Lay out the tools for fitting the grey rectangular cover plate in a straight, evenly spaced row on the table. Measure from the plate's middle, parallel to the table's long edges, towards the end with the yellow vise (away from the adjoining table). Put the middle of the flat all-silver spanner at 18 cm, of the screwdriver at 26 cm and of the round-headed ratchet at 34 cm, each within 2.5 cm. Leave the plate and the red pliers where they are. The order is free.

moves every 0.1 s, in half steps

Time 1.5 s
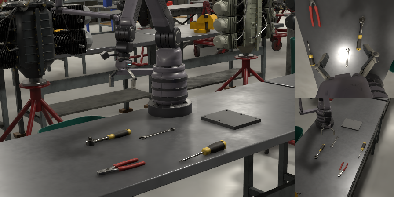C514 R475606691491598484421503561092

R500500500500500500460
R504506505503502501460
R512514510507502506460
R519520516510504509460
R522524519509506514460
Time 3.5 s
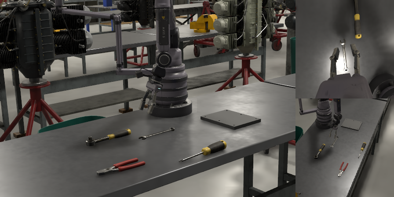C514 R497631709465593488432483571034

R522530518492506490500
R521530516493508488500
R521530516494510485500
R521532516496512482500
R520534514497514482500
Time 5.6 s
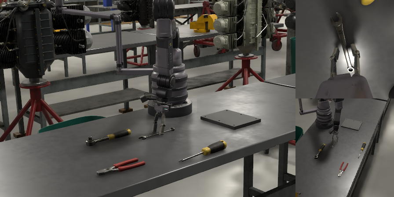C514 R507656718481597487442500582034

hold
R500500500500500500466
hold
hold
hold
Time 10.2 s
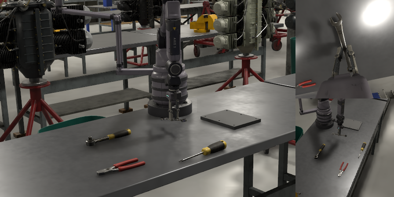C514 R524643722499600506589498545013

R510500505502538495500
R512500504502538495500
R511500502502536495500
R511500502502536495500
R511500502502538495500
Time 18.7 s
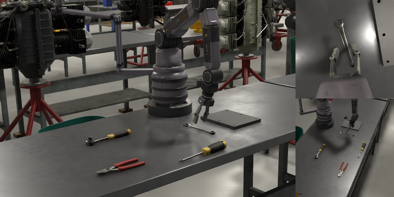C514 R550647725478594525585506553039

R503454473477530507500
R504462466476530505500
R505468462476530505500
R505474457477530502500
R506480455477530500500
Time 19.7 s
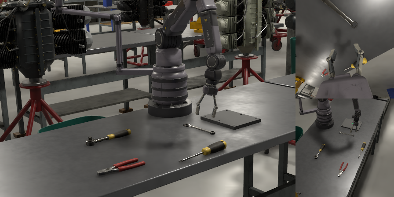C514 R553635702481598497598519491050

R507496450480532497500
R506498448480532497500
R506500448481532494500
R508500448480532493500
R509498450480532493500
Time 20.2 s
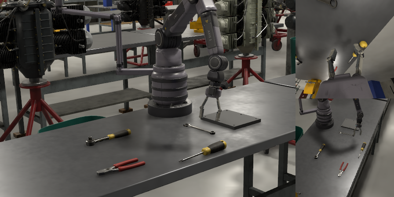C514 R555635688483597484591510460050

R507500450480532493500
R506502448480532493500
R508504448480532493500
R508506448481532490500
R507510450481532488500
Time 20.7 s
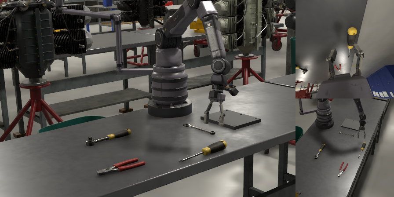C514 R557636674484595472575494434050

R508516452482532487500
R506522455485530489500
R504526466488524492500
R501526480494516496500
R501518491
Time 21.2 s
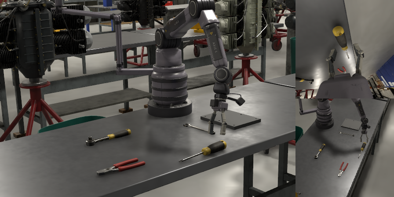C514 R558642666484593467558482421050

R501508497499502498500
hold
hold
hold
R481506488
R466516477
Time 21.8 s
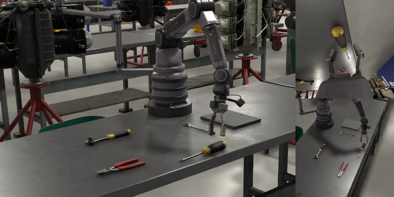C514 R557643665484593466557481420050

R467534476
R477546483
R488542492
R497530497
R500518500
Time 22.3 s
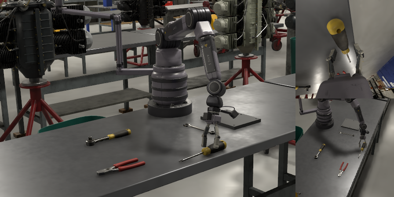C514 R552653661484593467557481420050

R500508500
R500502500
hold
R500500500500500500460
R500500500500500500460
R500500500500500500460
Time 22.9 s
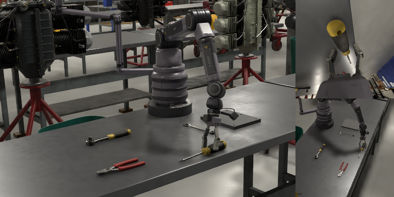C514 R552654661484593466558481420045

R500500500500500500460
R500500500500500500463
hold
hold
hold
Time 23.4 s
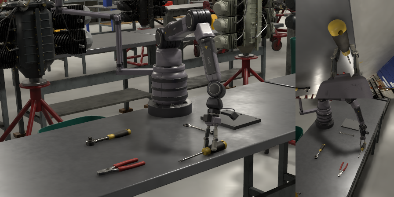C514 R552654661484593466558481420029

R500498500
R500486500
R500468500
R501446502
R500432500
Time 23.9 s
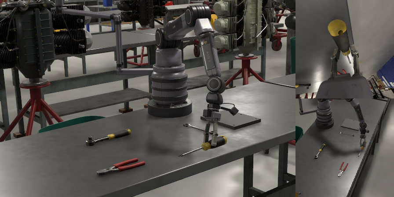C514 R552648661485593466558481420029

R500452500
hold
hold
hold
R494500513503492501500
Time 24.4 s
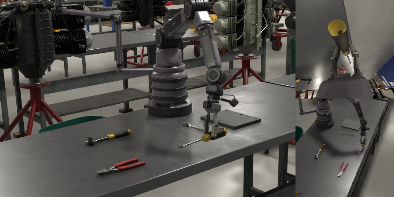C514 R552642661485593467558481421029

R489500528506484504500
R486500535510476503500
R485500540511468502500
R483500541510466503500
R483500541509464501500
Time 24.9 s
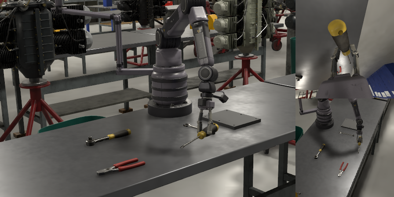C514 R548642671491595471577489438029

R484500542509464501500
R482500543509464501500
R482500543506464500500
R483500545506464498500
R483502547506464498500
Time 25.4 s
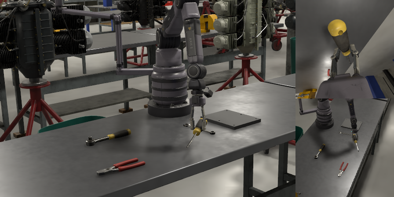C514 R543642683501597475594491467029

R481500546506464498500
R482500548504464499500
R480502548504464499500
R480502548501464497500
R480500550500464496500
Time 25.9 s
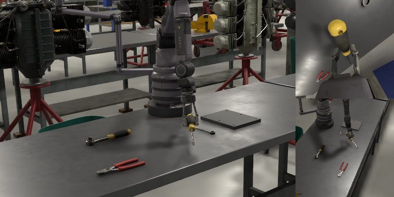C514 R538642696511597480599489500029

R479500553499464496500
R480500555498464494500
R478500555498464494500
R477502558495464493500
R476506560493464494500
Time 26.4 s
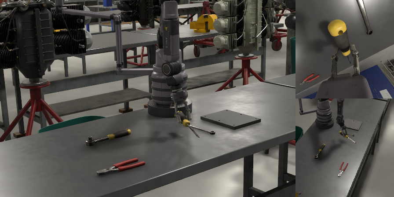C514 R532642711523596482593484533029

R475510563493464492500
R476522560493464492500
R479536553493466492500
R487544533495476493500
R493542515499488496500
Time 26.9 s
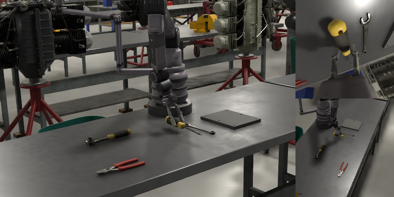C514 R527650723534593484580481557029

R498532505
R501520502
R500510500
R499506498500500500515
hold
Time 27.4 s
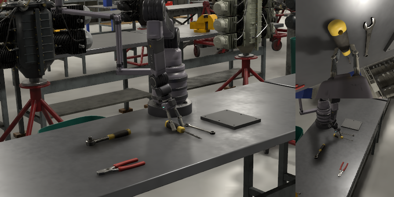C514 R526654724534593485579481558031

hold
hold
hold
hold
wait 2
R500474500
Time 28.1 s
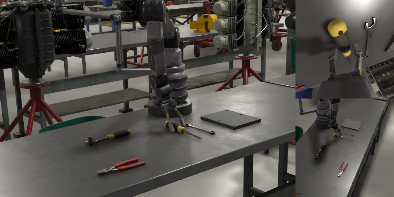C514 R526654724534593485579481558044

R497448499498502501500
R484440497497512503500
R469444492497526508492
R457458488495534510500
R451474489497536510500
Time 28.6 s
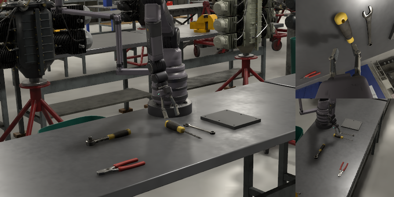C514 R519640722524594476590487542036

R448484487499536509500
R448488486499536509500
R446490486497536510500
R446494486499536509500
R446496486498538507500
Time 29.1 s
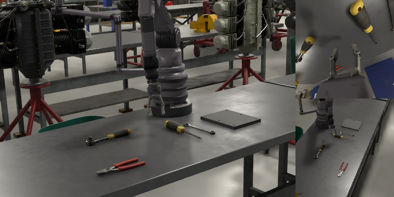C514 R505637718507595470599495509036

R445496484498538507500
R443498485497536508500
R444498487496536506500
R444498487498538505500
R443498485498538505500
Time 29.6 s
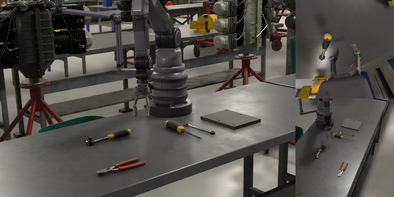C514 R489637714491594468597501474036

R443500485496536506500
R443500485496536506500
R443502485495538504500
R444504487494538502500
R444506487494536502500
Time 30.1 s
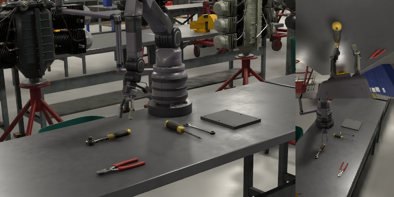C514 R474637710477592469582502443036

R443510485494536502500
R443516485494538502500
R450522487496536501500
R465526492497526499500
R479526495499516498500
